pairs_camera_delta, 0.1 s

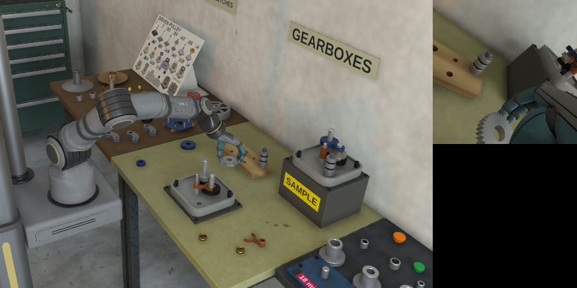R 43 50 1567, -6 86 51, 99 0 11, 41, tips 13 11 105, 20 65 106, 5 65 105. Base. Camera 947, 6 -86 -51

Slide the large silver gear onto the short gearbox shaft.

position x=-14 y=-4 z=-30 rotation rx=+0.6 ry=-10.1 rz=-5.5 grip=-15 thumb thumb_x=+1 thumb_y=+10 thumb_z=-1 index index_x=-1 index_y=-4 index_z=-1 middle middle_x=+0 middle_y=-5 middle_z=-1 | base forward=+0 left=+0 turn_left=+0.0
